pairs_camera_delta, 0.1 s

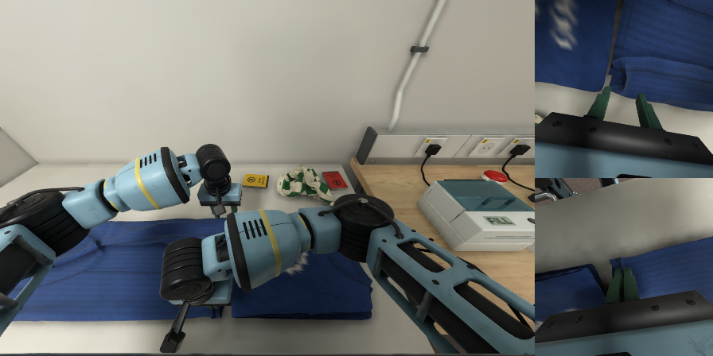R -127 298 425, 1 74 67, -100 2 0, 4. L -130 118 564, 0 74 67, -100 0 0, 45. Base. Head 0 42. Camera 1380, 0 -74 -67

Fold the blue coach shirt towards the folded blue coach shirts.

R: position x=+0 y=+0 z=+0 rotation rx=+0.0 ry=+0.1 rz=-0.1 grip=-2 | L: position x=-2 y=+1 z=+5 rotation rx=+0.0 ry=+0.1 rz=+0.0 | base forward=+0 left=+0 turn_left=+0.0 | head pan=-0.1 tilt=+0.0
